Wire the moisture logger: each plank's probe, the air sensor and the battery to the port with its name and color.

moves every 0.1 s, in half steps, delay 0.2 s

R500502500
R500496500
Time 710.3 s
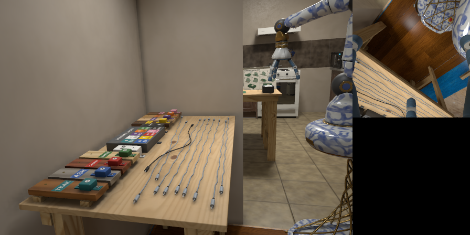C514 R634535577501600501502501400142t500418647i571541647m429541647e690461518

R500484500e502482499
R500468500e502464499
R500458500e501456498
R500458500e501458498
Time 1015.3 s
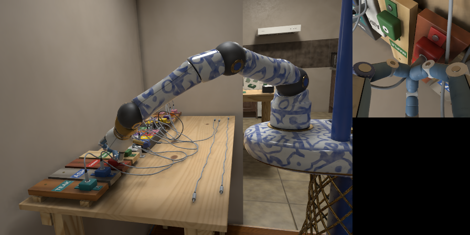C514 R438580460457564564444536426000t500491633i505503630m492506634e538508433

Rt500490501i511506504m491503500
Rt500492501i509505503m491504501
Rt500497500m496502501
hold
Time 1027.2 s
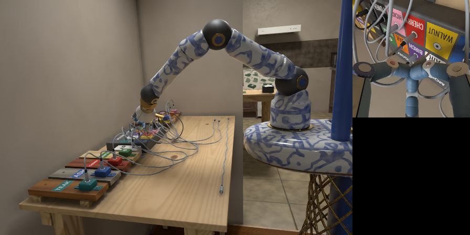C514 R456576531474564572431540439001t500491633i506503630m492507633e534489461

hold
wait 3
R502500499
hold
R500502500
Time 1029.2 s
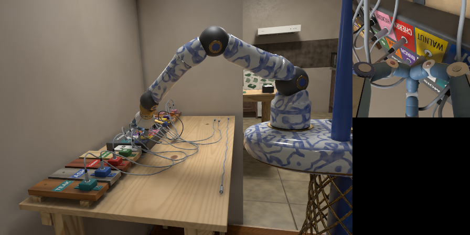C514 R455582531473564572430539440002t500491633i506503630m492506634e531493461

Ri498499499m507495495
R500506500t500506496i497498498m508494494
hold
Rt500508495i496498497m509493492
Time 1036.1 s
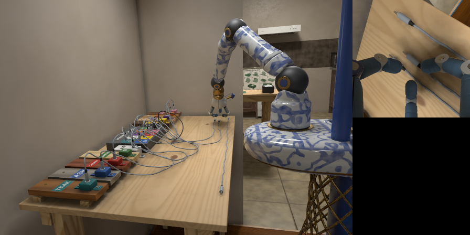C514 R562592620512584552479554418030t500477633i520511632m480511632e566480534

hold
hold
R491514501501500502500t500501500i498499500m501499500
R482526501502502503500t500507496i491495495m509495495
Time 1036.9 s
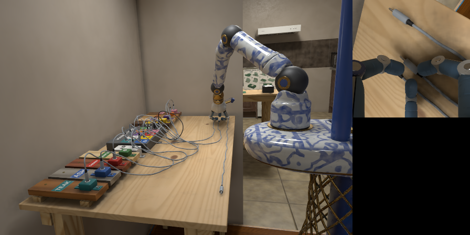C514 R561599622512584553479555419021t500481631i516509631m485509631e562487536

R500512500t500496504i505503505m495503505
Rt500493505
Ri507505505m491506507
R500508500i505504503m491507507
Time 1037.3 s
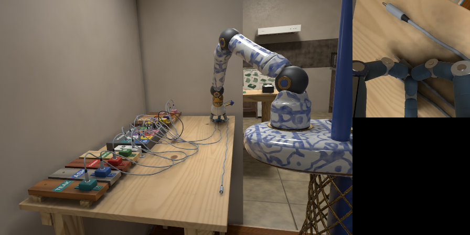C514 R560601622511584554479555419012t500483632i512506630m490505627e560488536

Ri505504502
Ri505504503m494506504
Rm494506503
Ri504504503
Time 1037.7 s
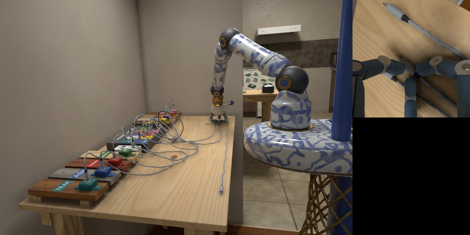C514 R560601622511584553479554419019t500481632i515508632m484508632e561488537

Rt500505500i497499501m503500501
Ri496499500m505499500
Ri495498500m505498500
Rt500504500i495498500m506498499
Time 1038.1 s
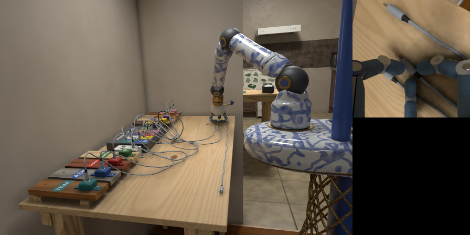C514 R560601622511584553479554419021t500482632i516508633m483508633e561488537

Rt500504500i495499500m506499499
Rt500504500i495499500m506499499
Rt500499500i499501500m505499500
Rt500500499i497499499m503500499
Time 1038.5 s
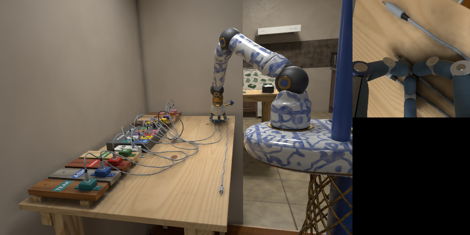C514 R560601622511584553479554419009t500488632i511505633m487505633e561488536

Rt500503498i494498496m506499496
Ri494498496m505499496
Ri494498496m506499496
Rt500502499i493497495m507498496
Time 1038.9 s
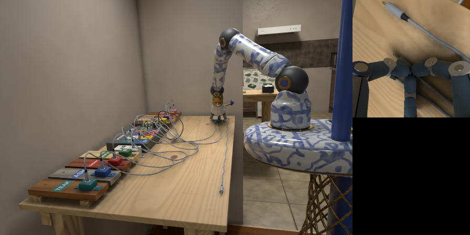C514 R560601622511584553479554419005t500490631i509504633m489504632e561488536

R503504501t500502500
R503498501
R500492500
R500486500
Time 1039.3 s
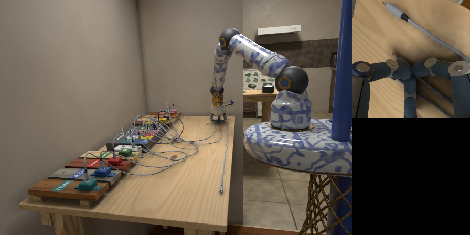C514 R560601622511584553479554419003t500492629i509504632m490504632e561488536

R500482500
R500478500
R500472500
R499466498
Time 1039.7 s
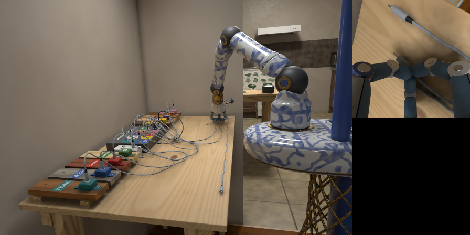C514 R560598622511584553479555419002t500493630i509504632m490504632e562485536

R502470499
hold
R500500500
hold
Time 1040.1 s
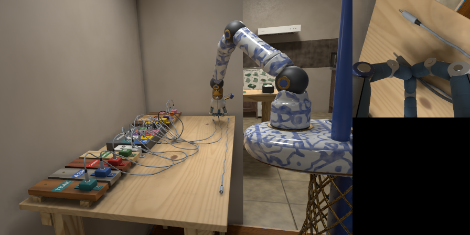C514 R560590622511584554479555419002t500493630i509504632m490504632e567480534

hold
hold
R491488496495506508500
R479472496489514516500
R469452495483520522500
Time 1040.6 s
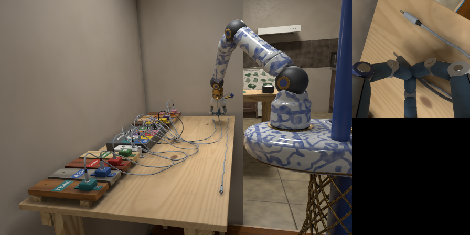C514 R560590622511584553478554419002t500493630i509504632m490504632e569479535

R458442492477526528500
R447438489475528533500
R442444488474528534500
R437450488474528534500
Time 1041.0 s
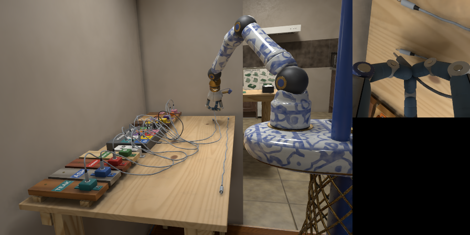C514 R554581621505591542459540418002t500493630i509504632m490504632e579476537

R434454486474528534500
R432458487474528534500
R432460487473528532500
R431462485474528531500
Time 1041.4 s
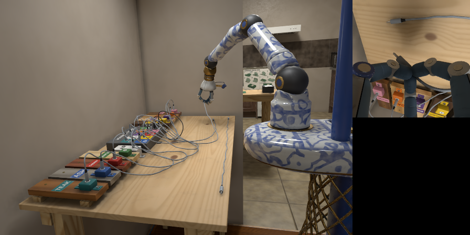C514 R540569617489596525435512425002t500493630i509504632m490504632e585475539

R431462485475528533500
R433466484475528533500
R432470487475530533500
R428474484474530534500
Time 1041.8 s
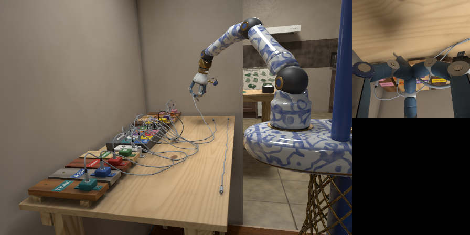C514 R523559613467594510420478444002t500493630i509504632m490504632e586479542

R428480484474528534500
R428488484474528531500
R427492483476528530500
R426502481477528532500
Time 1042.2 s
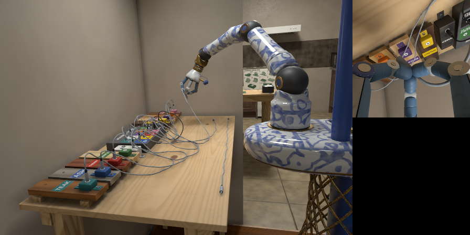C514 R508553610449586503419453466002t500493630i509504632m490504632e586481544

R427510483479526531500
R435522488482522525500
R441534491487516517500
R450548495491510512500
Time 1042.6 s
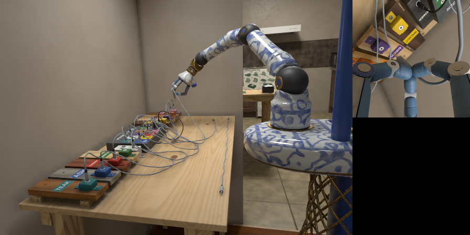C514 R490553606430571501429430495002t500493630i509504632m490504632e584486547

R459556497
R465560500499502503500
R472558500
R479548501
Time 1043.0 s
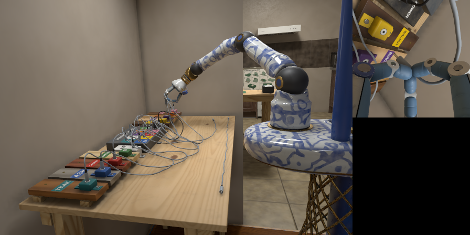C514 R480561605425566502434425504002t500493630i509504632m490504632e581493550

R488534500
R495518499
R497508499
hold
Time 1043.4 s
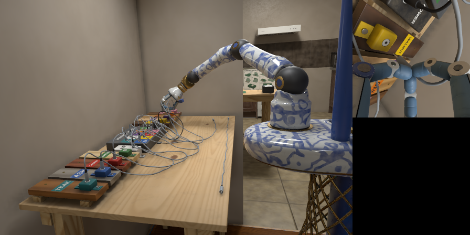C514 R475571605425566502434425504002t500493630i509504632m490504632e577500552

hold
R505512497497504502500
R509524495492506502500
R503522498
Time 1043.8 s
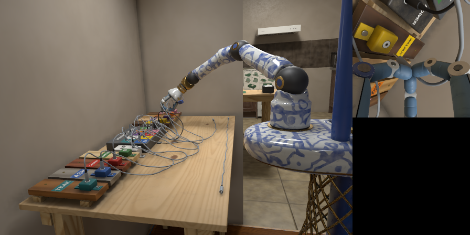C514 R475572605425566502434425504002t500493630i509504632m490504632e577501552

R499516503498502501500
R495514503
R496514505
R498512504
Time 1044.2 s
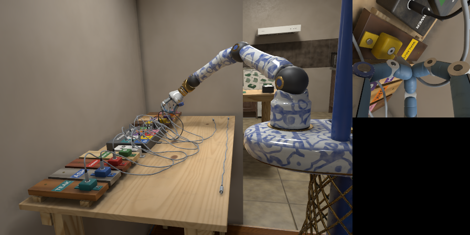C514 R475576605424565502436424509002t500493630i509504632m490504632e578502554

R498510501
R499508498
R500510500
R502508499
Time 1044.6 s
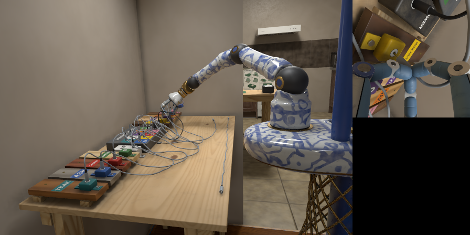C514 R475578605424565502436424509002t500493630i509504632m490504632e577505554

hold
hold
hold
R500508500t500502499i491496494m508497494
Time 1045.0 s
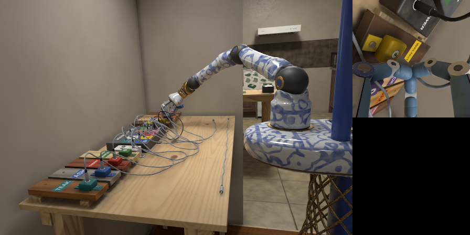C514 R475579605424565502436424509002t500493630i509504632m491504632e577505554

R500512500t500506497i487493490m513494490
R500516500t500507496i484492487m515492488
R500520500t500507496i484491487m516492487
R500522500t500507496
R500526500
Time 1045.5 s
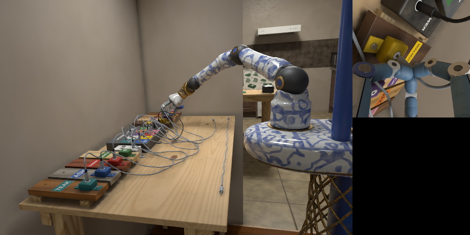C514 R475580605424564502436424509001t500494629i509505632m491505632e577506555

R498528501i483490486
R498526501
R498524501
Rm516490487
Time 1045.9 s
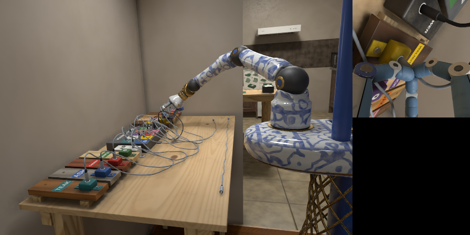C514 R475582605423564502436423508001t500496628i509506633m491506632e577507555

R498516501
R498510501
R497504502
R498502501t500506496
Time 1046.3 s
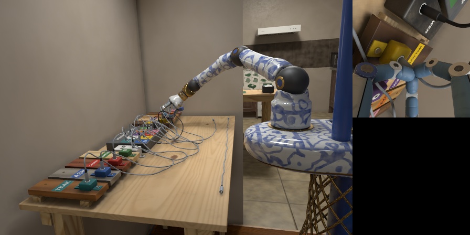C514 R475582605423564502436424508001t500496628i509506633m491506632e577507555

R498500501
R499498503
hold
hold
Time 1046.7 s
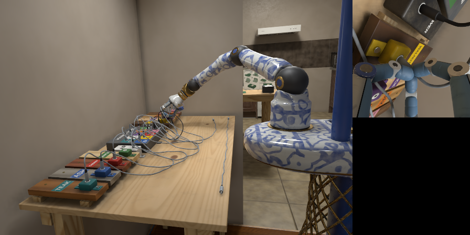C514 R475581605424565502436424509001t500495629i509505633m491505633e577506555

hold
Rt500503498i488494490m511494490
Rt500494501i499500496m501500496
Rt500487503i507505499m493505499
Rt500487504i508506500m492506500
R500502500t500490503i508507501
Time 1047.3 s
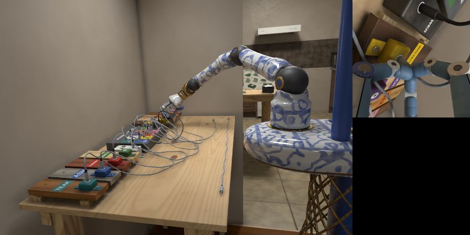C514 R475581605424565502436424509003t500492629i509504632m491504632e577506555

Rt500497501i504503501
Ri501501500
R502500499i500499500
R509492499
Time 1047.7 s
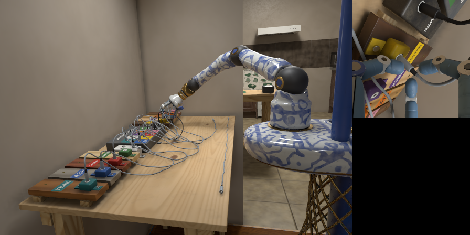C514 R475581605424565502436424509023t500480633i517510633m483510632e577506555

R518482499
R530468499
R538456498t500497500i502502500m498501500
R548440499t500496500i503502500m497502500
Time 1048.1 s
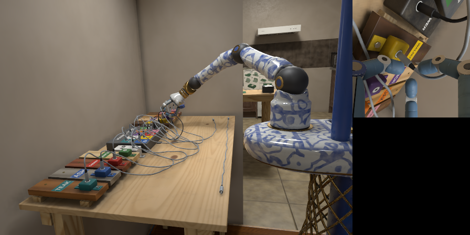C514 R478578605424565502436424509023t500481633i517509633m483510633e579504555

R557430499502498499500
R563430500502496496500
R563440504506492490500e524438465
R562464510510486482500e506454471
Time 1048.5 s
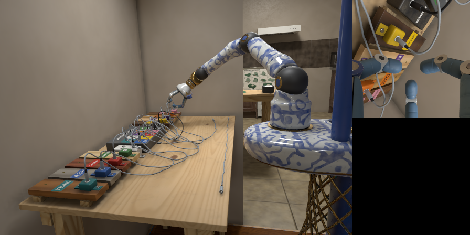C514 R489564605424565503435424508029t500477633i520511633m481511633e588492552

R559488516515480477500e497472479
R557508522519476473500
R554520521521472469500
R554526521522470466500
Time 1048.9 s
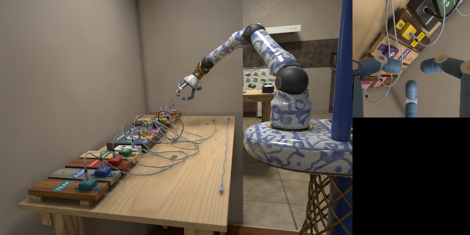C514 R503557607433574501426433493030t500477633i520511633m480512633e591483547

R555530523524472465500
R554532524524472465500
R554532524524470465500
R553532522524470465500
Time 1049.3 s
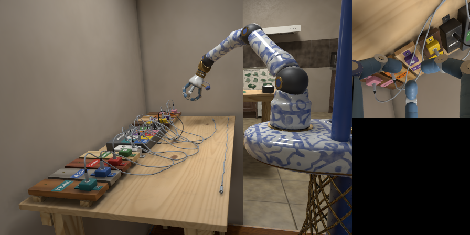C514 R515563612453588503416457467030t500477633i520511633m480512633e588484546

R554532521524472465500
R554532521525472467500
R553534522525472467500
R552536521524472465500
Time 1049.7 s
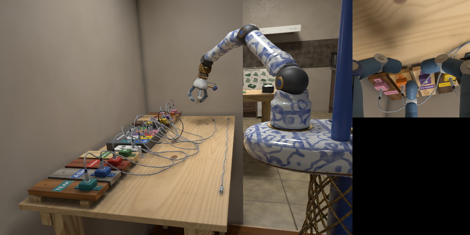C514 R528569618475596511419486443030t500477633i520511633m480512633e584484546

R552538521522474466500
R549540520523474468500
R548542518524474470500
R547546516522474471500
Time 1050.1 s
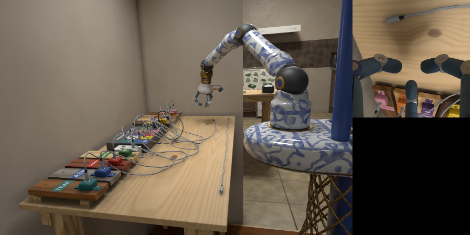C514 R540577623496597524433515427030t500477633i520511633m480512633e581484544

R545548517522476471500
R545552517521476469500
R541550515520478472500
R535542512517482478500
